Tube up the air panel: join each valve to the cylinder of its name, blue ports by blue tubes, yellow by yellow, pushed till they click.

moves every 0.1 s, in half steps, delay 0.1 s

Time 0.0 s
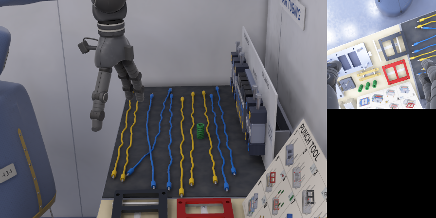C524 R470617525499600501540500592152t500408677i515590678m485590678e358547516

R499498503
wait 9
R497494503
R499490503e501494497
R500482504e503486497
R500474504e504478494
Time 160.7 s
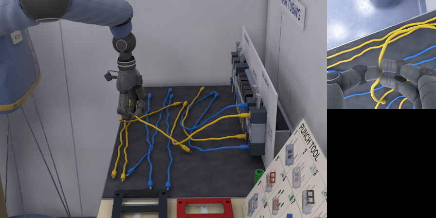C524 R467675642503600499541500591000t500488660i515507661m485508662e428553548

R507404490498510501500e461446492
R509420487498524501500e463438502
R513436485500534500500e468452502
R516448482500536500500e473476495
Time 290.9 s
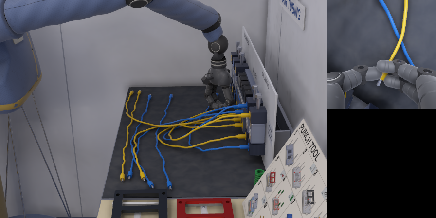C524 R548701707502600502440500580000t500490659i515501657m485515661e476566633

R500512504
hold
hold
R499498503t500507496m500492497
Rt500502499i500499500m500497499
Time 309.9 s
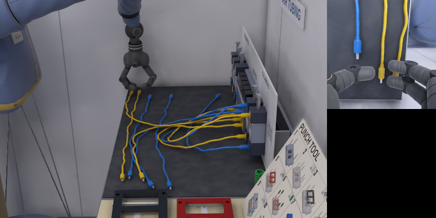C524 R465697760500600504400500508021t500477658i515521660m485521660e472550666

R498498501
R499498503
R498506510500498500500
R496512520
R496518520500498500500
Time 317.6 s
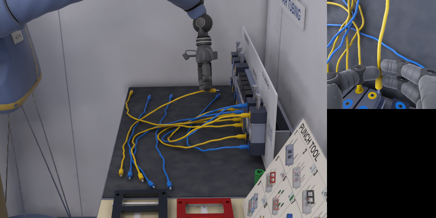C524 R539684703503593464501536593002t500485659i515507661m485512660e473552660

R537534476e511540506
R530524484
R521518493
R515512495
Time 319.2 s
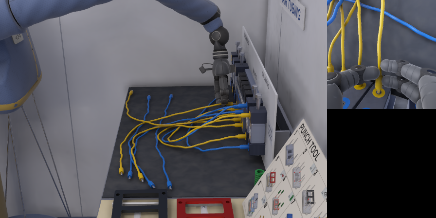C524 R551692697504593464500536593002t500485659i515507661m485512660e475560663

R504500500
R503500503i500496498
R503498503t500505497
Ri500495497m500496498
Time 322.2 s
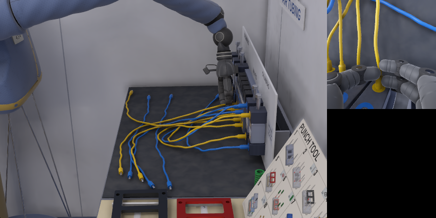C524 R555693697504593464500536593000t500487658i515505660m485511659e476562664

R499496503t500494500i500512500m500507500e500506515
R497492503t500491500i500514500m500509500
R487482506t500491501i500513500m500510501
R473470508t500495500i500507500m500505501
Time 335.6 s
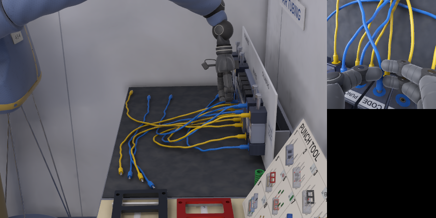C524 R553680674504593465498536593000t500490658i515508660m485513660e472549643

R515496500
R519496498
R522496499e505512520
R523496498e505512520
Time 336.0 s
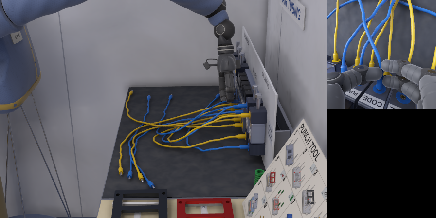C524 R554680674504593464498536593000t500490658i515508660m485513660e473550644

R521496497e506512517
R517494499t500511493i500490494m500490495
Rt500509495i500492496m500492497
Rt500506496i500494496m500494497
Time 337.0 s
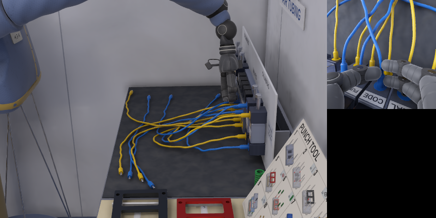C524 R556680674504593464499536593001t500488659i515509661m485514660e473550645

R490498502
R490498502m500495498
Ri500496498m500496498
hold
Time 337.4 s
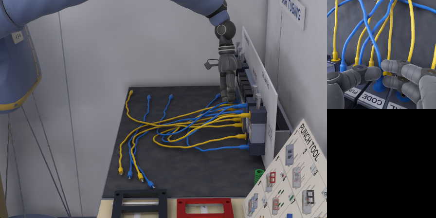C524 R555680674504593465499536593000t500488659i515508661m485513660e473549644

hold
hold
R497498499t500505497i500497498m500497499
R500498500t500499498i500503499m500501499
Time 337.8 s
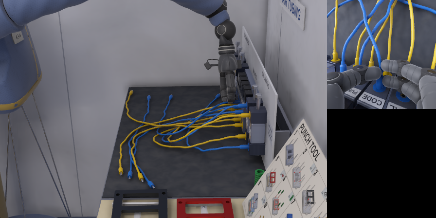C524 R555680674504593465499536593000t500488659i515508661m485513660e473549644

R498496501t500492499i500510499m500506500
R497494503t500490499i500511499m500508500
R486484509t500491500i500510500
R477474517t500496500i500505500
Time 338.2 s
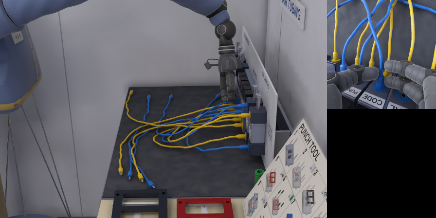C524 R554679674504593465499536593015t500480658i515517659m485519660e472549644

R470464531
R468462550502500499500
R469468572506500499500e495486522
R471476586511502499500e498494523
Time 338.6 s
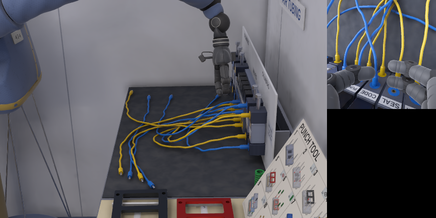C524 R549673681505594465499535594020t500478658i515521660m485521660e471544645

R477488592513502500500e502506523
R480502595515502500500e506518522
R486514594516502497500e510526522
R488520594516502497500
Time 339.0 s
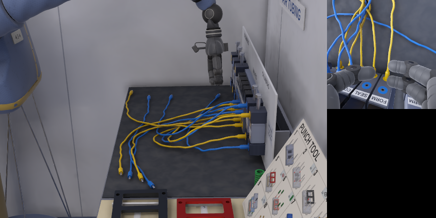C524 R544672703505597475501525597020t500478658i515521660m485521660e471544651

R492526592516500497500
R493534589516500497500
R496542586514500498500
R497550579513500499500e515550533
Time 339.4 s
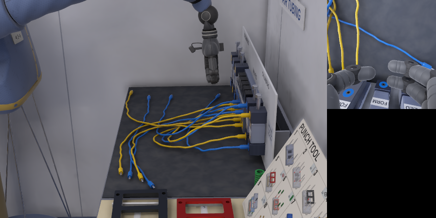C524 R543677720507599485502515599020t500478658i515521660m485521660e473550654

R497552565508500498500e512548534
R499550549505500497500e511546533
R499544531
R498536521502500499500
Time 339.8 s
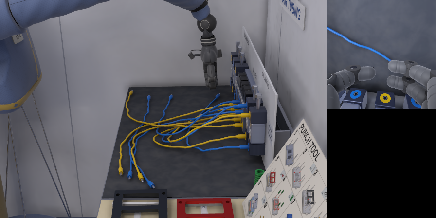C524 R543689735507599491502509600020t500478658i515521660m485521660e475559661

R498526510
R497520503
hold
R498500501
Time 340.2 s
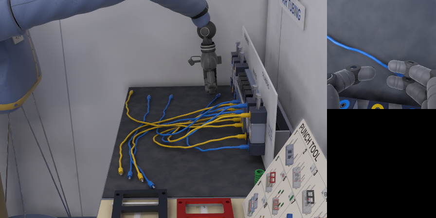C524 R543696737507599491502509600020t500478658i515521660m485521660e476565664

hold
hold
R505502502
R510508502
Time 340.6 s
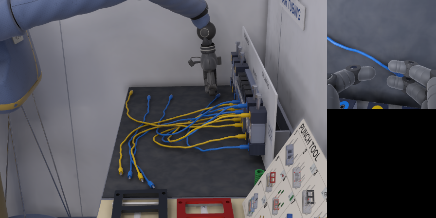C524 R544696737508599491502508600020t500478658i515521660m485521660e476565664

R512516501
R510520502
R505524502
R501524502
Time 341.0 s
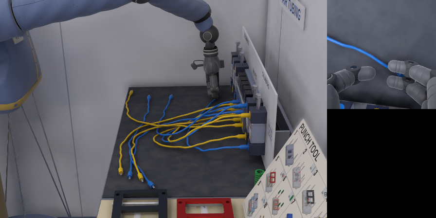C524 R546700737507599491502508600020t500478658i515521660m485521660e477568665

R498520501
R496514500
R487510500
R476510500m500501502e501506502
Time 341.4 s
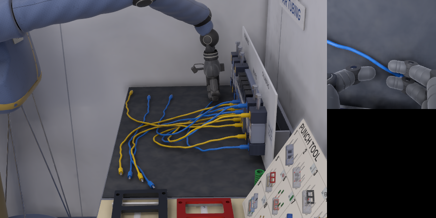C524 R546703738508599492502508600020t500478658i515521660m485520659e478571665

R471508500e499498503
R469508499m500502503
R470504501m500502503
R472500502
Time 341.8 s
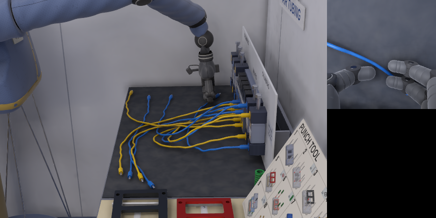C524 R540704738508599492502508600020t500478658i515521660m485519659e477569662

R483494501m500503503
R496486500
R501472502
R499462503
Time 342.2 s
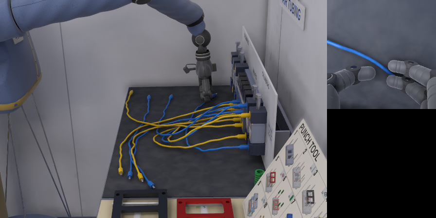C524 R538702737508599492502508600021t500478658i515521660m485521662e477567662

R496454502m500500499
R498456501m500499498
R498470501
hold
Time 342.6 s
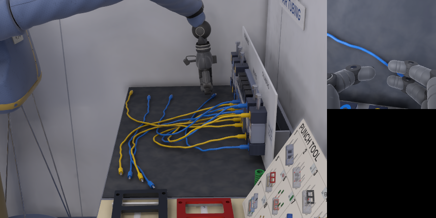C524 R538693737508599492502508600020t500478658i515521660m485521660e476562661

hold
hold
hold
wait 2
R496498502
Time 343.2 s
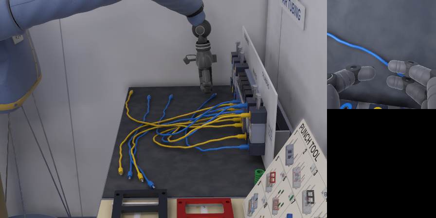C524 R538694737508599491502508600020t500478658i515521660m485521660e476562661

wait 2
R498498501
hold
R500492504500498500500
R502484510500496500500
R504478514500488500500
R505480511500480500500e494486511
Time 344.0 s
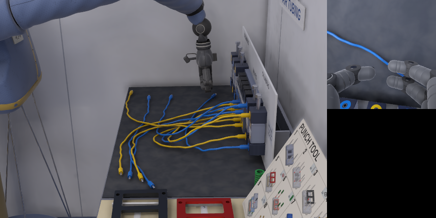C524 R539692738508599492499508600020t500478658i515521660m485521660e476562661

R504484509503472501500e495484509
R505486511503466501500e496488506
R505486511503464501500
R505486511503462501500
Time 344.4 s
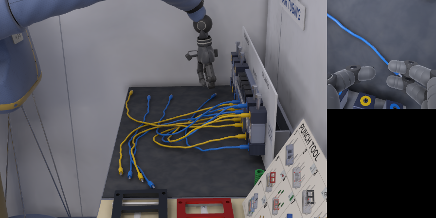C524 R540689741508600495477507597020t500478658i515521660m485521660e474557662

R505490511502462504500
R506492513502464504500
R506496513501464502500
R505502511501462502500
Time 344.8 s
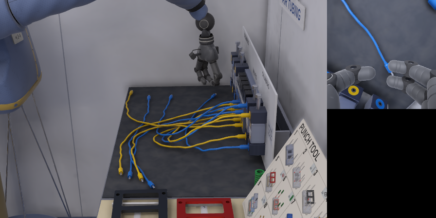C524 R542687743507600499451504587020t500478658i515521660m485521660e474555663

R502508510502462504500
R502510508502464504500e505518506
R502512508501464502500e507526501
R503514505501464502500
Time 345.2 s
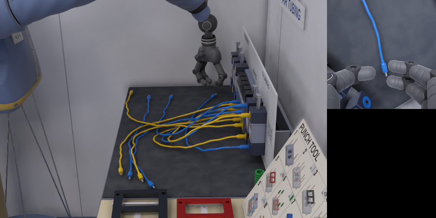C524 R543689745505600502428502569020t500478658i515521660m485521660e474555665

R502512504501466502500
R499510503501470502500e508526503
R497512503499476503500e509534500
R499514503499482503500
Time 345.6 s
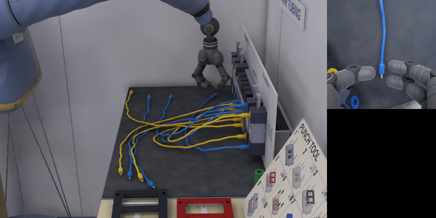C524 R543693745502600503413500550020t500478658i515521660m485521660e475559665

R499514503500490500500
R498516501
R498514501
R497506503500500500500
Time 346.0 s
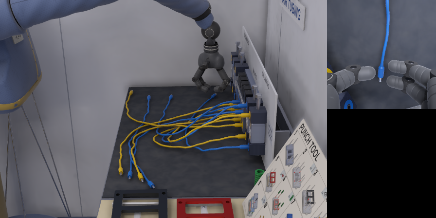C524 R543697745502600503410500544020t500478658i515521660m485521660e476563665

hold
hold
hold
R496506500500502500500
R495516498500504500500
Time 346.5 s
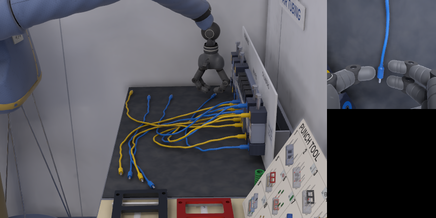C524 R543697746501600503410500544020t500478658i515521660m485521660e476563665

R493526499500504500500
R496526500
R496524502499502498500
R498518501
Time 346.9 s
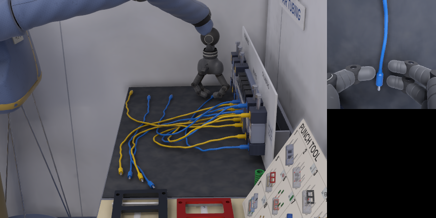C524 R543703745501600503411500546020t500478658i515521660m485521660e477566665

R496510502
R498500501500500500500
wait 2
R499500503t500504500i500496500m500496500
Rt500505500m500495500
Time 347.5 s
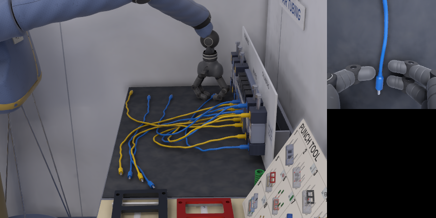C524 R542705745502600503411500546020t500478658i515521660m485521660e477568665

R499500503i500496500m500495500
R500500500t500503501i500496501m500495500
R498498501t500503501i500496501m500495500
Rt500503500i500496501m500495500
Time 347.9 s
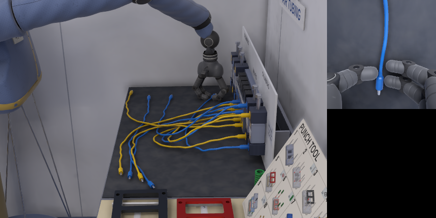C524 R543705745502600503411500546009t500483659i515515659m485515660e477569665

R498496501t500504500i500495500m500495500
Rt500504500i500495500m500500499
R498490501t500500499i500495500m500501499
R498482501t500499499i500495500
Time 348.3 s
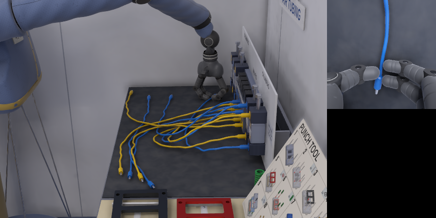C524 R543705745502600503411500547004t500485660i515511660m485512661e477569665

R498472501i500494500
R496466502i500494499
R497460503t500503499i500499499
R499460503t500505498i500499498m500498499e494480507
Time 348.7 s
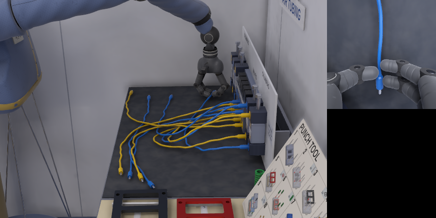C524 R542699745502600503411500546004t500483660i515506661m485513660e476564664

R498474501t500507496i500497497m500496498e496488511
hold
Rt500506497
hold
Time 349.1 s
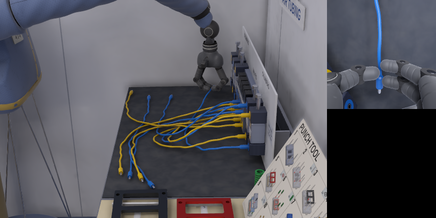C524 R542695745502600503411500547002t500485659i515507660m485512659e475561665

hold
R494482492
R489466481500502500500m500497499
R482452466499506498500t500504498i500497499m500498500
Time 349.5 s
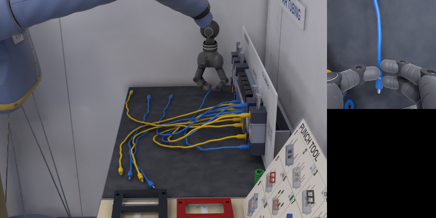C524 R542694745502600503411500546001t500486659i515507660m485512659e475561664

R478450457498510496500t500502498i500498499m500499500
R479448455497520495500
R479454455495530494500t500503498i500497499m500498500
R480460456492536493500t500504498e490472474
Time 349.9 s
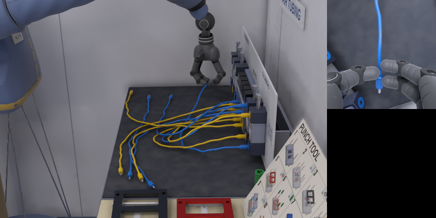C524 R539684736505600502416503554002t500485659i515507660m485512659e473552652

R483466459492536493500t500505497i500496498
R485470458490534493500m500497499
R485472458490534493500t500506497i500495498
R488476459490534493500
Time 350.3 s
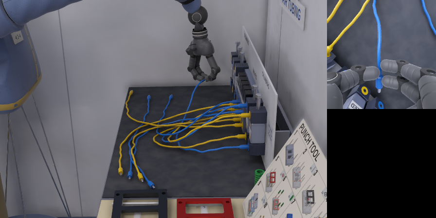C524 R535676725511599493436512576001t500485659i515507660m485511660e471545645

R490478459489534494500
R490480459489534494500m500497499
R491482458489536494500i500495497e498492510
R496484453489536494500t500506496e499494512
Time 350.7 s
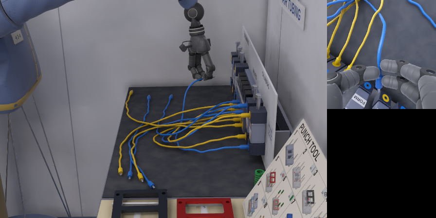C524 R533672715513598483459521589001t500486659i515507661m485511660e470542644

R498486453488534497500e499496516
R503492450488534499500e496488529
R509498447488534497500t500506497i500496498e495490533
R518504443488534497500i500495498e504510527
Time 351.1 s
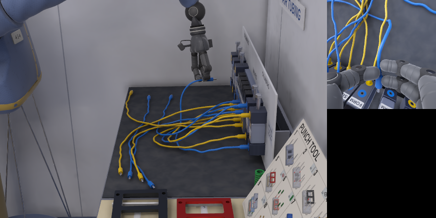C524 R533670705510596473481528594001t500486659i515507660m485511660e469539646

R527514439488532499500i500496498e509522524
R537524446492520502500t500505497e512526521
R542530456t500504498i500497499m500499500e514532511
R539528469i500497498
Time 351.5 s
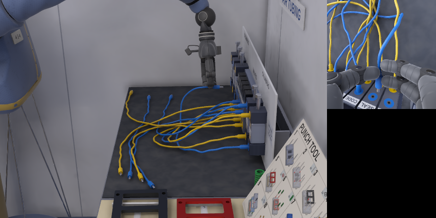C524 R539673692503594465502535594001t500486660i515507661m485511660e469541650

R532524479t500505497i500496498m500498499
R522516490
R514512496
R506506499
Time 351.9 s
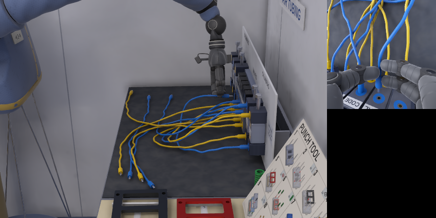C524 R547679686503593464502536593001t500486660i515507661m485511660e472547651

Rm500497499
hold
Ri500495498
R499496503
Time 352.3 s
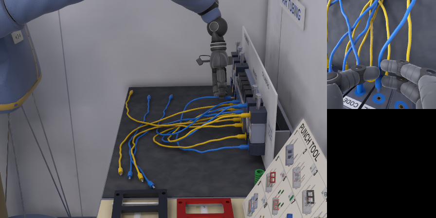C524 R548680686503593464502536593001t500486660i515507661m485511660e472548651

R504492505499496498500
R510488507499494498500
R510488507
R508494503t500506496
